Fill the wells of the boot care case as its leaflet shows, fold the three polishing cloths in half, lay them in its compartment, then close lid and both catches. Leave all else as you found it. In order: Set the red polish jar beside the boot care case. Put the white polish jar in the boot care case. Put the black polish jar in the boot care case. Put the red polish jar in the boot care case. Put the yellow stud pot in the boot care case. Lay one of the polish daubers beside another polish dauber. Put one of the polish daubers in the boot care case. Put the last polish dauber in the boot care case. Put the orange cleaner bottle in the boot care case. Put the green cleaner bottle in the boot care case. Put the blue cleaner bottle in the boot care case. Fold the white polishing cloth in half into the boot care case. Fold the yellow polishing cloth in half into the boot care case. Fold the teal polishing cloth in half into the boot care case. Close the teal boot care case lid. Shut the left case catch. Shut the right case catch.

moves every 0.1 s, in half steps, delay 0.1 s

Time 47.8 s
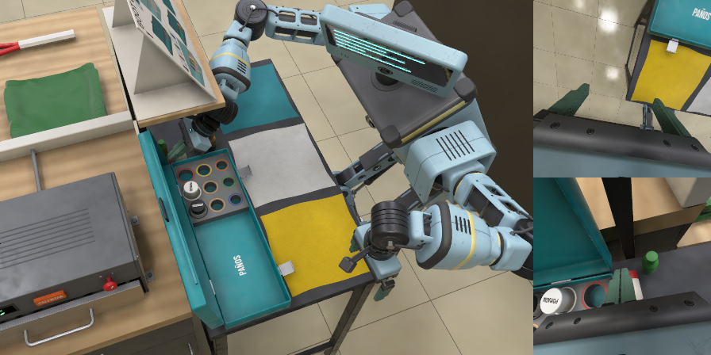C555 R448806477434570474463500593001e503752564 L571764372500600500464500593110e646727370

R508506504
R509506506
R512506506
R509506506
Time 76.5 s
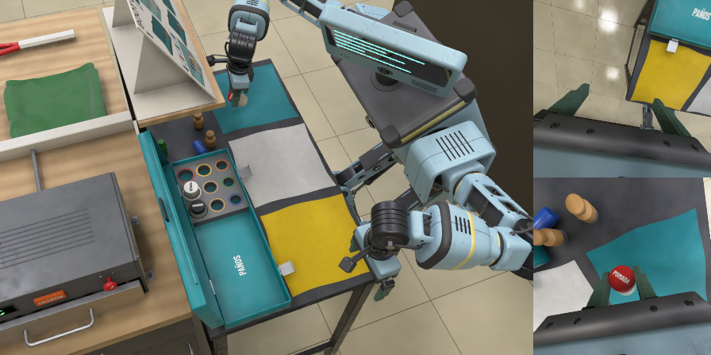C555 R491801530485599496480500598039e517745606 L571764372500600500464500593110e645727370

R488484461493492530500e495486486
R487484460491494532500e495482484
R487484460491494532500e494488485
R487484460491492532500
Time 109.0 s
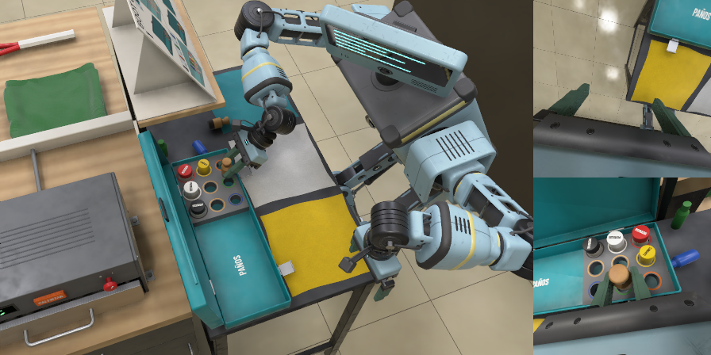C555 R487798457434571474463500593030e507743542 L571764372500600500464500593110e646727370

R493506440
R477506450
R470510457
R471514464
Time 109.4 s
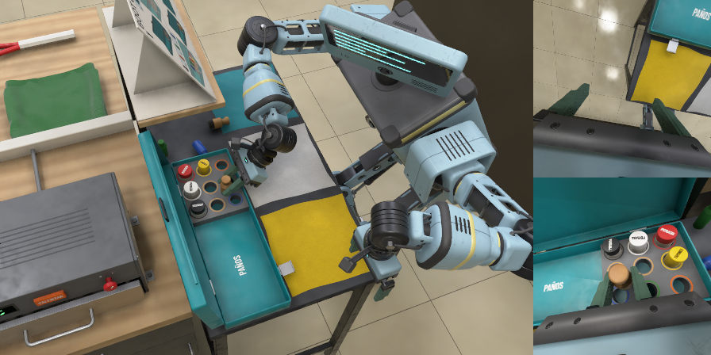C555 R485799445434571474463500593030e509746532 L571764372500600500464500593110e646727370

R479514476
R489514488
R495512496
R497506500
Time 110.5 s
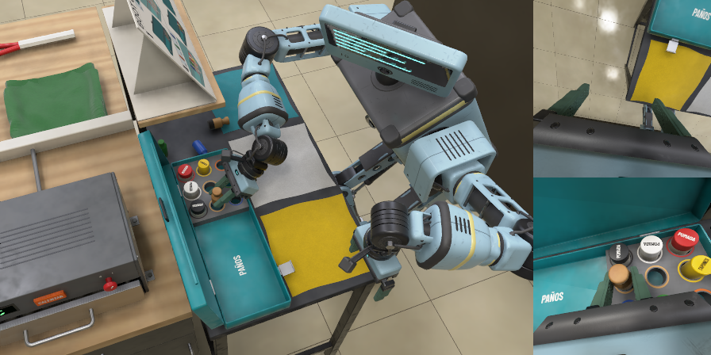C555 R481803440434570474463500593030e509749530 L571764372500600500464500593110e646727370

R500506500
R499510498
R499512498
R500516500
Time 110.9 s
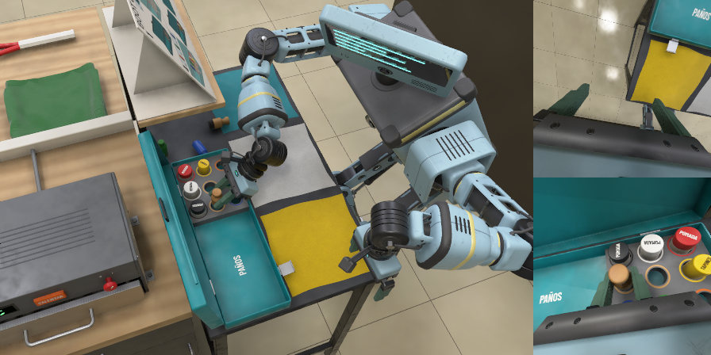C555 R480804440434570474463500593030e509750529 L571764372500600500464500593110e646727370

R500516500
R500514500
R500510500e502496496
Re502496496
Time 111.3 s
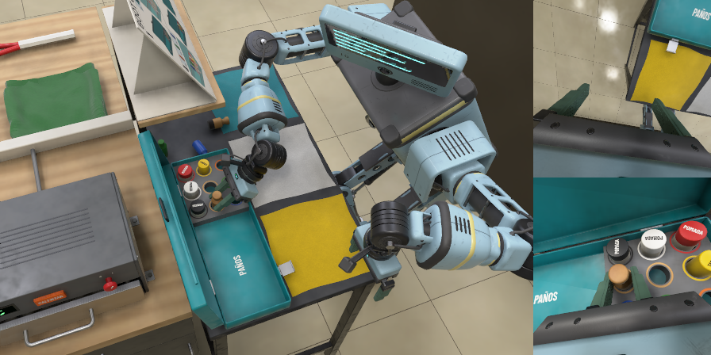C555 R480807440434571474463500593030e509752529 L571764372500600500464500593110e646727370

hold
R500502500
hold
R500500500
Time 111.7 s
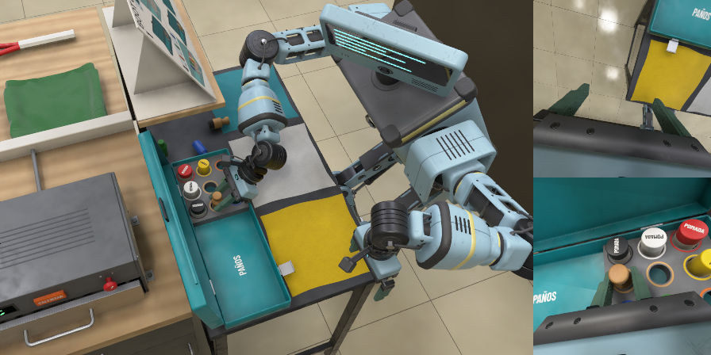C555 R480808440434570474463500593030e509751529 L571764372500600500464500593110e646727370

hold
R500498500500500500510
R500500500
hold
hold
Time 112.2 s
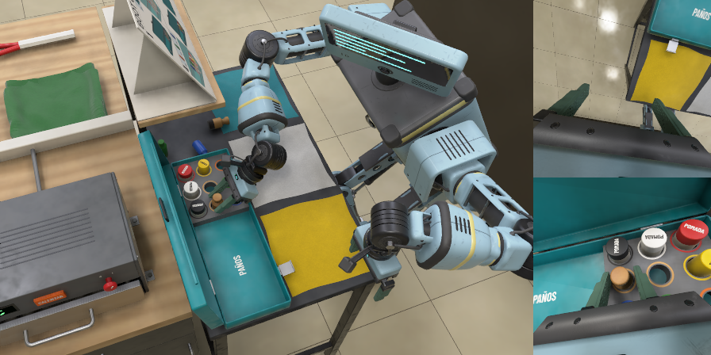C555 R480808440434570474463500593040e509751529 L571764372500600500464500593110e646727370

hold
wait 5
R501498502
R504492502
R514482505
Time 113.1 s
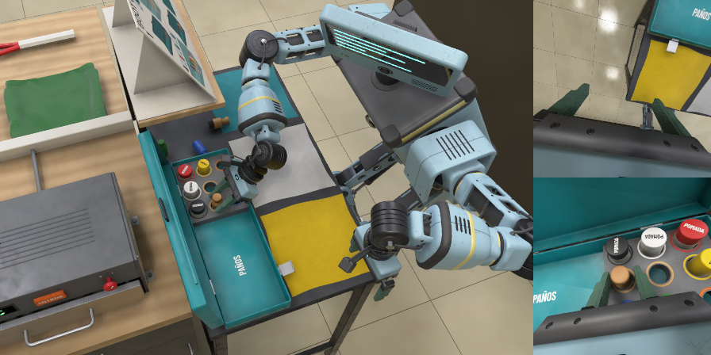C555 R481808440434570474463500593040e509751529 L571764372500600500464500593110e646727370

R522472509
R530464513
R532458513
R534456515499502498500
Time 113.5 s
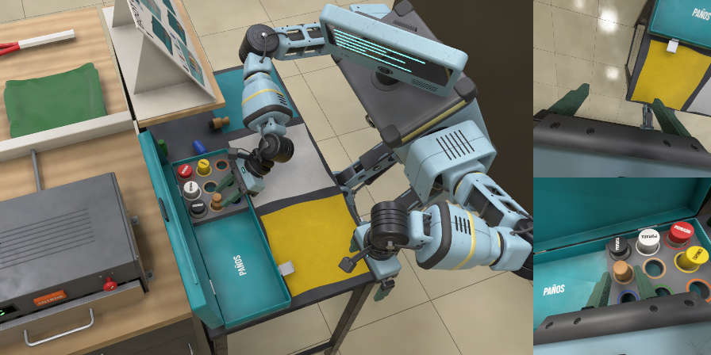C555 R486801442434570474463500593040e509748530 L571764372500600500464500593110e646727370

R530460517499504498503
R521470522492510496500
R510480527485516494500
R502490533481520492500e490498533
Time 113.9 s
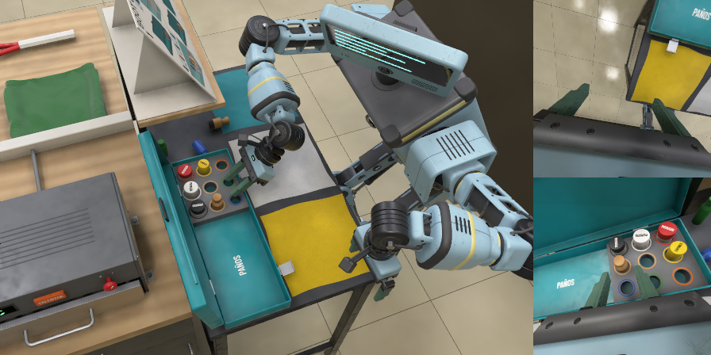C555 R491794446434571474468505595043e509743533 L571764371500600500464500593110e646727370

R498496537478524491500e489500536
R496498538476526491500
R495498536476528491503
R495500536474528489500
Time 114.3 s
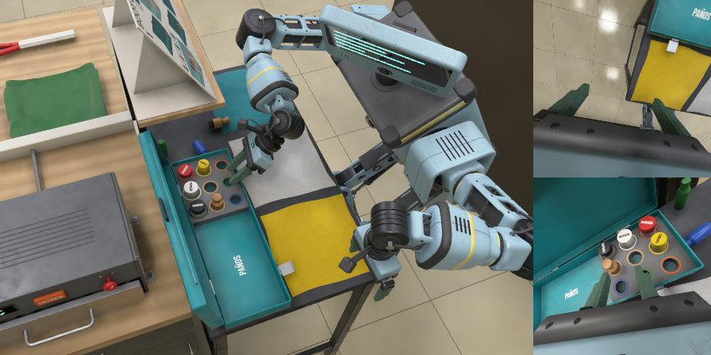C555 R491792454434571474486523596043e507743541 L571764372500600500464500593110e645727370

R495500536474528489500
R496500538476526491500
R496498538476526491500
R495498536476526491500
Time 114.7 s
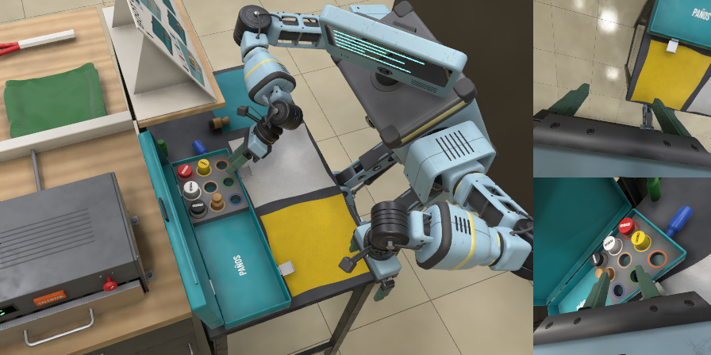C555 R490792463434570474510543590046e504747551 L571764372500600500464500593110e646727370

R495500536476526488500
R493500538474528489500
R494498539476528491503
R496500538476528491500e498508537
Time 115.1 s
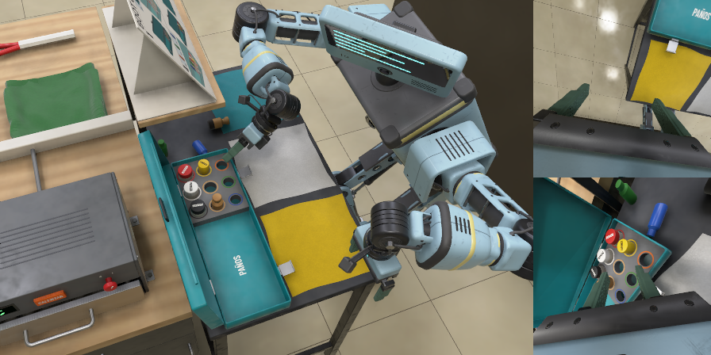C555 R489792470434570474528556578047e503750557 L571764372500600500464500593110e646727370

R495498536474526489500
R495498536474526489500
R496500538477526490500
R496500538477528490500
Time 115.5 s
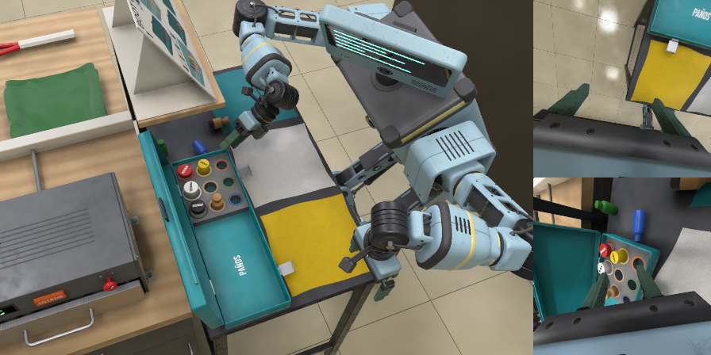C555 R488792478434571473547566559049e503753566 L571764372500600500464500593110e646727370

R495498536476528491500
R495500536474526489500
R495502534474526489500
R496504531476526491500
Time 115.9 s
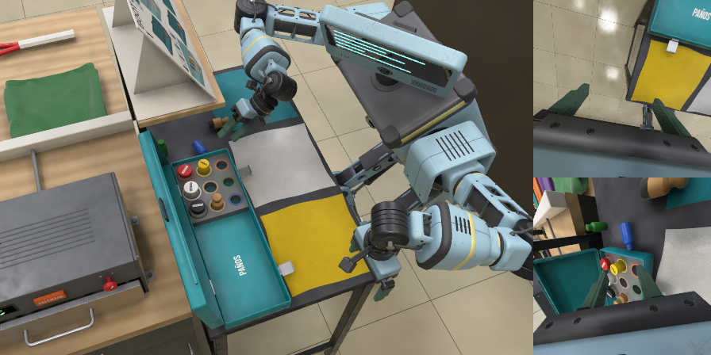C555 R487792486435571474562570536049e503757574 L571764372500600500464500593110e646727370

R496508528476528491500
R498508527476528491500
R496508525474526489500
R496508525474526489500
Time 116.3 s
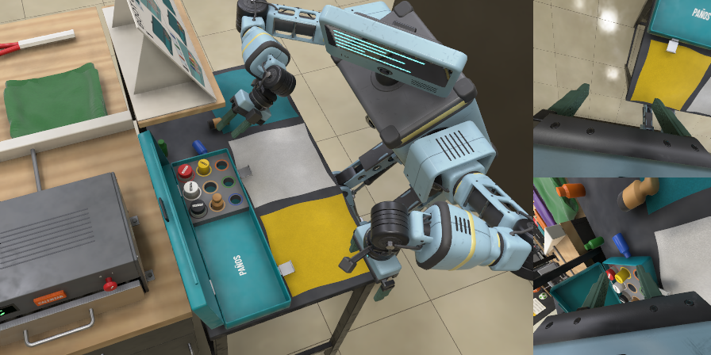C555 R486793493434571474572569506049e504763582 L571764372500600500464500593110e646727370

R496508525474526489500e509512528
R496508525476526491500
R498508527476528491500
R496508528477528490500
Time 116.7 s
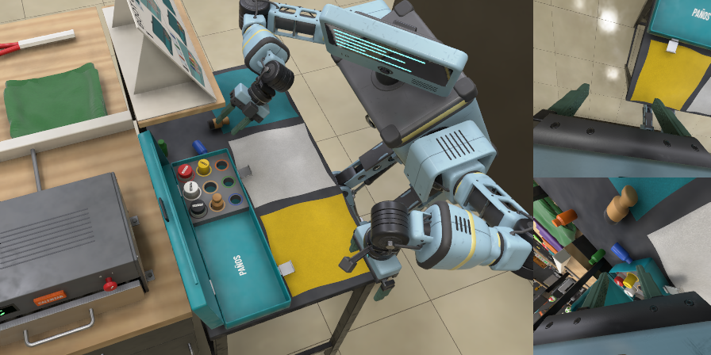C555 R486795498434570473575563482049e506765586 L571764372500600500464500593110e646727370

R495506526474526489500
R496508525474526489500
R498508527476526491500
R498508527476526491500
